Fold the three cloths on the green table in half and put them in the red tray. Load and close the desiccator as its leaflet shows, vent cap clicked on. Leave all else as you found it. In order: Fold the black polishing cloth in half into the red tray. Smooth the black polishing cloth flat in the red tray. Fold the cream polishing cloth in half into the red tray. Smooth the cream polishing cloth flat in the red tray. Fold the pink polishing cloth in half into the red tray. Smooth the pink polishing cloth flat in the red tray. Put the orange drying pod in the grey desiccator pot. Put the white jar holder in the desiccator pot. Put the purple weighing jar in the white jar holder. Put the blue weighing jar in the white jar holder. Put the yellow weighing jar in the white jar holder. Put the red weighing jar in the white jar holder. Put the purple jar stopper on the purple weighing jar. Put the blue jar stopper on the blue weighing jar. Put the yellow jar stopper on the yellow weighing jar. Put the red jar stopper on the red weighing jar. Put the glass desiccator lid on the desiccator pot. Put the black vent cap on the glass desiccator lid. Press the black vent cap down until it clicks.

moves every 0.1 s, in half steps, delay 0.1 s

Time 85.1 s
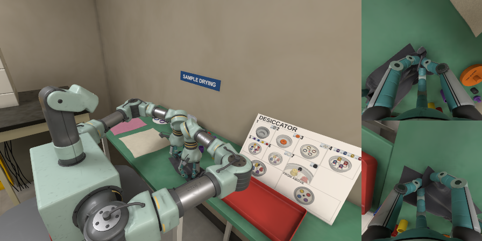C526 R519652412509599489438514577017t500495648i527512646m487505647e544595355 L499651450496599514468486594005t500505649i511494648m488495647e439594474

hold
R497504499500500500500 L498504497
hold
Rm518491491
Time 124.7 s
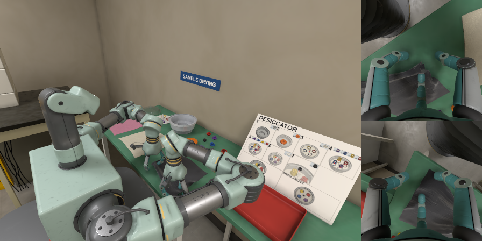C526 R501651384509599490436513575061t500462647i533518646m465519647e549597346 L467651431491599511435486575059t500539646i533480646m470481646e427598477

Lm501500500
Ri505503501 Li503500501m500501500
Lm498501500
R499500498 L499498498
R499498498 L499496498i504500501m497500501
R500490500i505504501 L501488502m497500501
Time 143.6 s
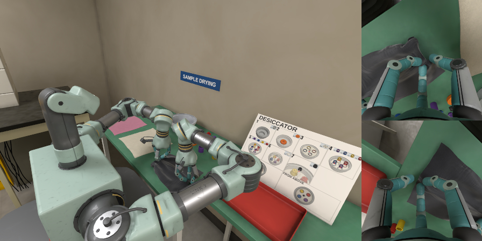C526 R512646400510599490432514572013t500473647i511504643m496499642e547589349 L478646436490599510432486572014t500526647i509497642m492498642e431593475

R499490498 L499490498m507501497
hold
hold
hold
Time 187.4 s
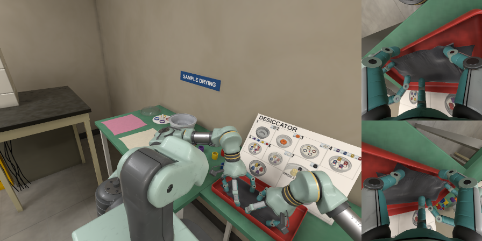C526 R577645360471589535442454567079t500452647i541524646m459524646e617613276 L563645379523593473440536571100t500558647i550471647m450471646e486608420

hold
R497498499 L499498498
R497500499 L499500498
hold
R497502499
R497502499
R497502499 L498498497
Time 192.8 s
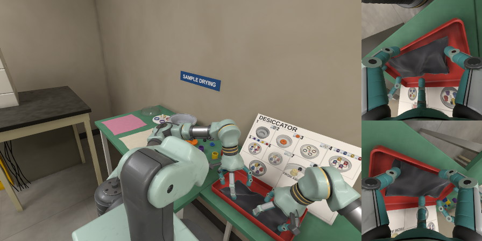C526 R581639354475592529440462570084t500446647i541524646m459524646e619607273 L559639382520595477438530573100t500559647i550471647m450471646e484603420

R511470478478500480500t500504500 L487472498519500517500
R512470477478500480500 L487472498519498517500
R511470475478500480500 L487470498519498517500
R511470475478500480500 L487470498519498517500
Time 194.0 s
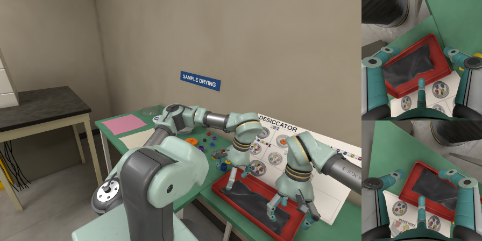C526 R588626342507599491435511575080t500452647i541524646m459524646e611575283 L553626383492599509435488575100t500558647i550471647m450471646e496577412

R500496496498500497500
hold
hold
hold
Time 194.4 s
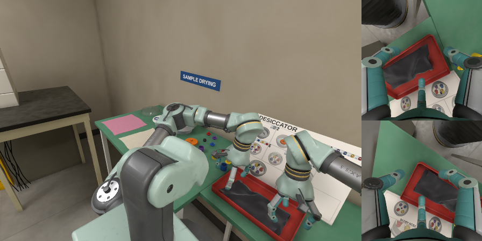C526 R588626342509599489436514575080t500452647i541524646m459524646e610574284 L552626384491599510435487575100t500558647i550471647m450471646e497575411

B499503500
B497514499
B493528499
B489543499
R484494509 B486553500
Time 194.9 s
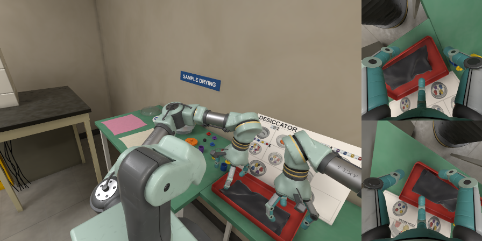C526 R586626343508599489436513576080t500452647i541524646m459524646e606574287 L550625385491599511436486575100t500558647i550471647m450471646e492575414

B485560499
B485560499
B486556498
L506498494 B488547499
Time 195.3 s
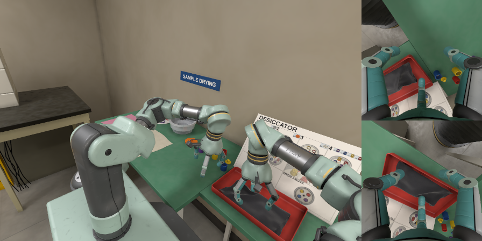C526 R564625359509599489436514575080t500452647i541524646m459524646e586573300 L528625401492599510435487575100t500558647i550471647m450471646e473575428

B490535499
B494521500
B498509500
B500507500
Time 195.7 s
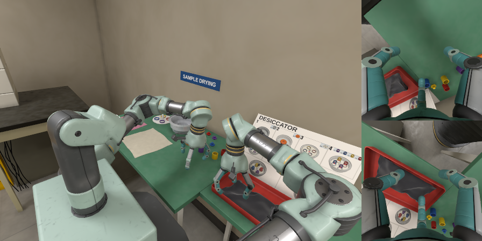C526 R551626368509599489436514576080t500452647i541524646m459524646e573574308 L516626410492599510436487576100t500558647i550471647m450471646e461575437

B500513500
B500523500
B500532500
B500541500
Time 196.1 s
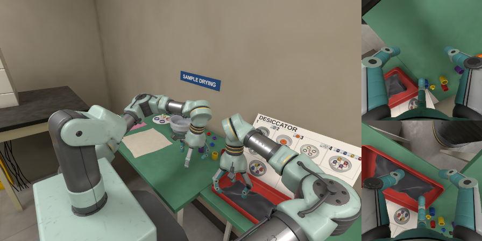C526 R550626370508599489436513576080t500452647i541524646m459524646e570574313 L515625412491599511436486575100t500558647i550471647m450471646e457575441

B500548500
B500553500
B500558500
B500563500
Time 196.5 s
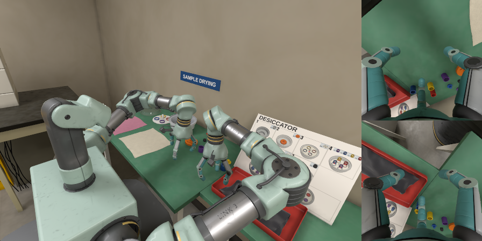C526 R536626385508599489436514576080t500452647i541524646m459524646e558574327 L501625427491599510436487575100t500558647i550471647m450471646e445575455

B500568499
B500571499
B500573500
B500574501
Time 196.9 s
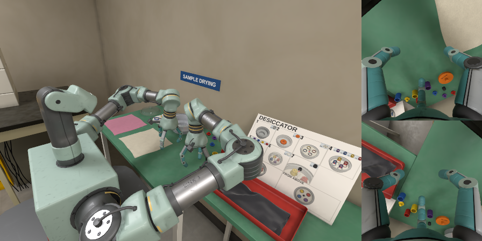C526 R519626405508599489436514576080t500452647i541524646m459524646e540574347 L484625447491599510436487576100t500558647i550471647m450471646e428575476

B500574500
B500572500
B500570500
B500567500
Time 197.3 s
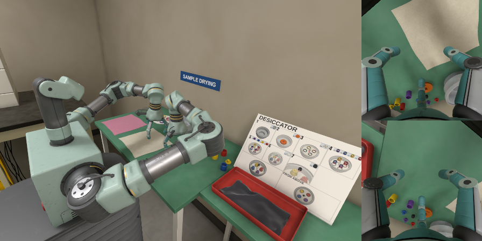C526 R499626429508599489436514576080t500452647i541524646m459524646e521574370 L464626471492599510436487576100t500558647i550471647m450471646e409575499

B500563500
B500557500
B500551500
B500545500
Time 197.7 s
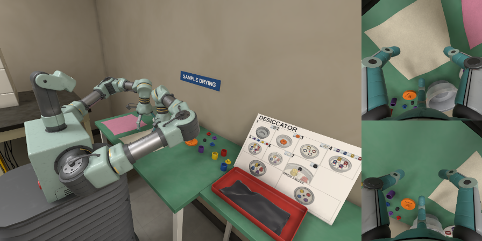C526 R482626449509599489436514576080t500452647i541524646m459524646e504574390 L447626491492599510436487576100t500558647i550471647m450471646e392575519

B500538500
B500530500
B500521500
B500513500
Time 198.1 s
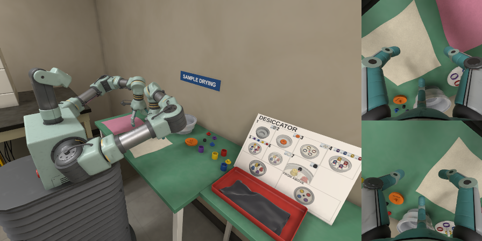C526 R472626461509599489436514576080t500452647i541524646m459524646e494574402 L437626503492599510436487576100t500558647i550471647m450471646e382575531

hold
hold
hold
hold
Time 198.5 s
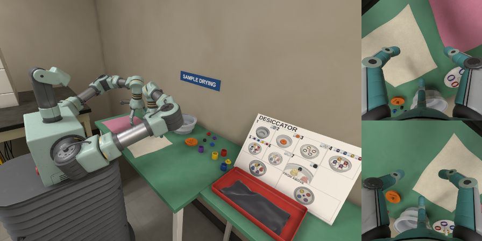C526 R470626463508599489436514576080t500452647i541524646m459524646e492574405 L435625505492599510436487576100t500558647i550471647m450471646e380575533

hold
R496500500t500502500i499499500m501499500 L497502502i499500500m502501500
R497506499t500510500i496498500m504498500 L497506502t500491500i492505500m509505500
R498514497t500510500 L495514503500502500500t500489500i490506500m511506500
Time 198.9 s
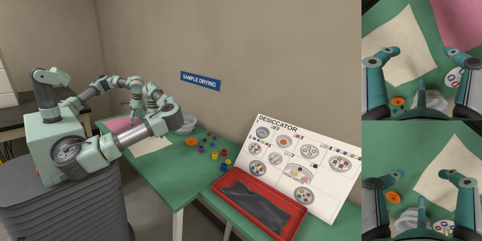C526 R470626463508599489436514576080t500452647i541524646m459524646e492574405 L435626505492599510436487576100t500558647i550471647m450471646e379576533

R498522497500502500500t500505500i496498500m504498500 L494522506t500490500i490506500m511506500
R496532497t500503500i496498500m504498500 L491532509500504500500t500494500i490506500m510506500
R493540499500504500500i496498500m504498500 L490540515t500490500i495503500m504503500
R492544498i496498500m504498500 L486546517500504500500t500494500i495502500m504503500
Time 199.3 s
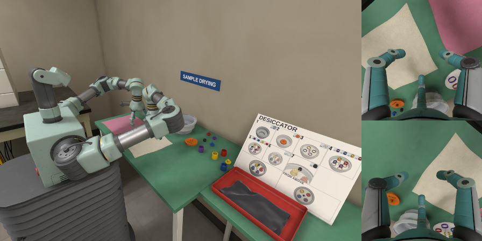C526 R470630463508599489437514576068t500460647i537521646m463521646e492576406 L434629507492599510437487576075t500547647i539478647m462478647e378578535

R492544498502504499500t500504499i496498499m504497499 L486548517t500495500i496502500m503502500
R494546497502504499500t500501500i498499500m502499500 L487548514502504499500i497501500m502501500
R494546497 L489546513t500495499i493504498m507504499
R494540497 L491540509502504499500t500498500i497502500m502501500
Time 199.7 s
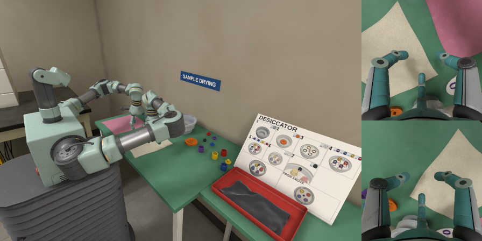C526 R469638463508599489439514578059t500464646i533519646m467519646e494582406 L432638510492599510438487578063t500540647i534480647m466481647e376584538

R496536497t500499500 L494536506t500494499i492505498m508504498
R497530499 L497532502t500500501i502499501m498499501
R499530498 L498530501t500501500
R499524498 L499524498m496498501
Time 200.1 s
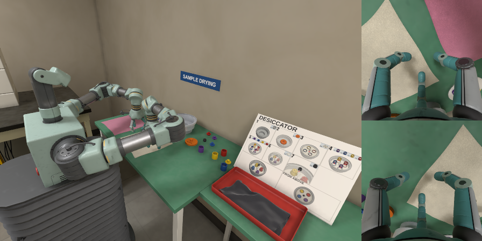C526 R468645463508599489439514578060t500462647i533519646m467519646e495588407 L431646512492599511440487579052t500536646i528484646m471483646e374589539

R499520498 L499520498t500501500
R499514498 L499512498
R499508498 L499506498
L499502498
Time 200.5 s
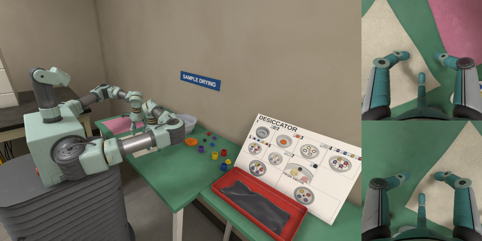C526 R468650463508599489439514578060t500462647i533519646m467519646e495591407 L431650512492599511440487579059t500538646i532481647m467481647e374592539

hold
hold
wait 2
R498500497 L499498498
R498502497 L499500498
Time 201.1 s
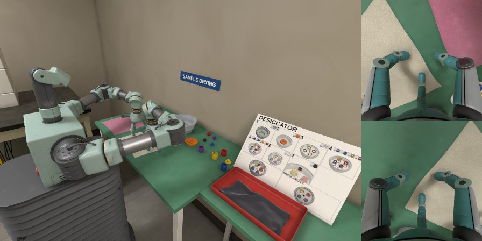C526 R468650463508599489439514578060t500462647i533519646m467519646e495591407 L431651512492599511440487579059t500538647i532481647m467481647e375592539

R498504497 L499502498
R501504497 L499504498
R501504497 L497504499
R501504497 L497504499
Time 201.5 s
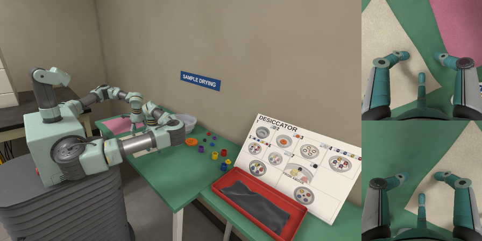C526 R468651463508599489439514578060t500462647i533519646m467519646e495592407 L431651512492599511440487579059t500538647i532481647m467481647e375593539

R499504498
Li501500500
hold
L499502498
Ri500500501 L499502498501500502500m500499500
hold
